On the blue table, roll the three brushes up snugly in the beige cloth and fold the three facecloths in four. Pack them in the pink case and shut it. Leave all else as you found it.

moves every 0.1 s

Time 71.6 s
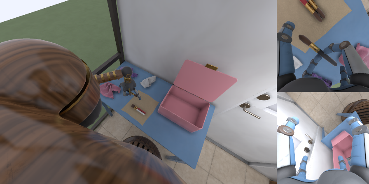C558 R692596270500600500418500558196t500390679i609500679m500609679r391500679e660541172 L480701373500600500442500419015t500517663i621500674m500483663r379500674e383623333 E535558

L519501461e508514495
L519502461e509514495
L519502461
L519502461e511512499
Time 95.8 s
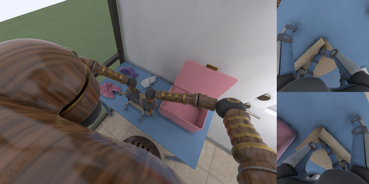C558 R521714336500600500418500558000t500500677i621500676m500520677r384500677e608607292 L488714360500600500418500558000t500501677i615500677m499481677r385500677e398590365 E535558

Li502500499r498500499
Lt500497498m501504498
hold
R500500498 L500500498t500499500i505500498m501501500r496500498
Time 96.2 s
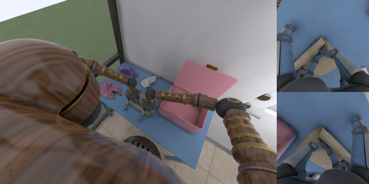C558 R521714336500600500418500558000t500500677i621500676m500520677r384500677e609607292 L488714360500600500418500558000t500501677i617500676m500481677r383500676e398590365 E535558

R500502498 L500502499i508500496r492500496
R500502499 L500502499i508500496r492500496
Lt500498499m500502499
Lt500497499i501500499m500503499r498500499
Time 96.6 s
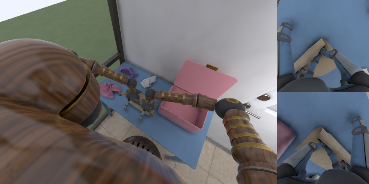C558 R521715336500600500418500558000t500500677i621500676m500520677r384500677e608607292 L488715360500600500418500558000t500501678i625500672m499481677r375500672e398591365 E535558

Lt500496498i498500501m501504498r502500501
Lt500495497i495500503m501506497r505500503
Li494500503r507500503
R501499498t500501499i503500498m500493497r497500498 L500499499t500498498i499500501m501505497r501500501
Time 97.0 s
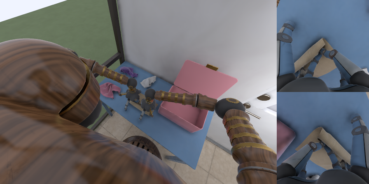C558 R521715336500600500418500558000t500500677i621500675m500520677r384500677e608607292 L488715360500600500418500558000t500501678i620500675m499481677r380500675e398591365 E535558

Rt500489502i512500492m500499499r484500491 L499499499t500510501i512500493m501500499r488500493
R501499498t500481503i516500490m500504501r476500486 Lt500519502i517500490m501495501r480500488
R502498498t500479502i520500486m500507502r479500486 L499499500t500520502i516500489m500493503r478500484
R502498498t500484501i514500489r486500489 L499499500t500517501i515500489m500493503r486500489
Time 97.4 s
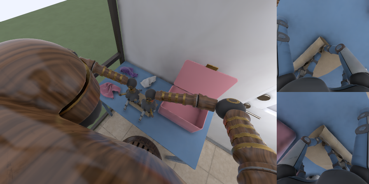C558 R521715335500600500418500558024t500480679i640500663m500523678r361500664e609607292 L487715360500600500418500558024t500520679i638500664m500477678r359500661e398591365 E535558

Rt500491499i508500493r495500496 L499498500t500508500
R501499498i504500496r493500494
R501498498i505500496r495500496 L499498499
R501498498r497500497 L499498499
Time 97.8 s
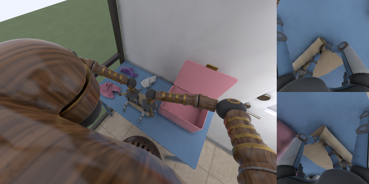C558 R522715335500600500418500558032t500474679i645500659m500525679r355500659e609607292 L487715360500600500418500558032t500525679i645500658m500474679r355500658e398591365 E535558

R501498498i503500497 L499498500
Rr498500498
Rr496500496
hold
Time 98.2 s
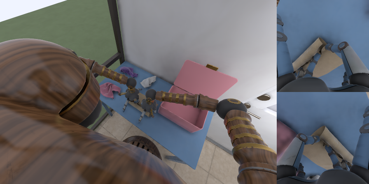C558 R522715335500600500418500558032t500474679i646500657m500526679r357500660e610607291 L486715360500600500419500558032t500525679i645500658m500474679r355500658e397590365 E535558

hold
hold
hold
R501496499 L501495499
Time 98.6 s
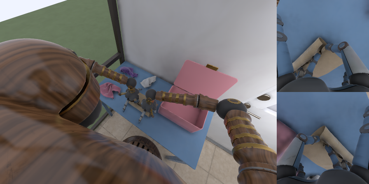C558 R522715335500600500418500558032t500474679i646500657m500526679r357500660e610607291 L487715360500600500418500558032t500525679i645500658m500474679r355500658e397590365 E535558

R502493500 L502492500
R502491501 L502491501
R502490501 L501491501
R501489500 L501489501
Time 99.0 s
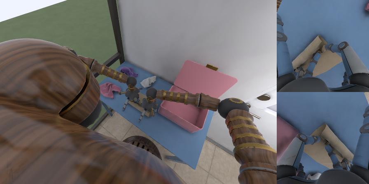C558 R522712336500600500418500558032t500474679i646500657m500526679r357500660e611606292 L487712361500600500418500558032t500525679i645500658m500474679r355500658e397589365 E535558

R500487499e500493504 L500486501
R498484497 L498483500
R497481496 L497481500
R497480495 L497480500
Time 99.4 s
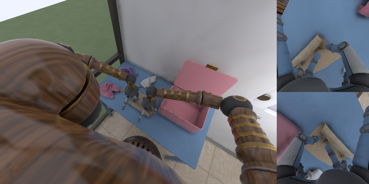C558 R522705335500600500418500558032t500474679i646500657m500526679r357500660e612602293 L486705362500600500419500558032t500525679i645500658m500474679r355500658e396584366 E535558

R497481496 L497481500
R499488497 L499488499
R500495498
hold
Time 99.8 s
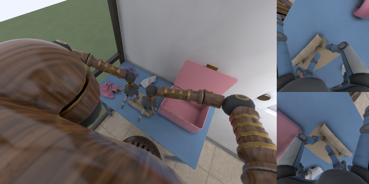C558 R521701335500600500418500558032t500474679i646500657m500526679r357500660e612600293 L486701362500600500419500558032t500525679i646500658m500474679r355500658e394580366 E535558

hold
hold
R497495485 L502497494t500503500m500498500
R494491472e502500499 L503495490t500508500m500492500
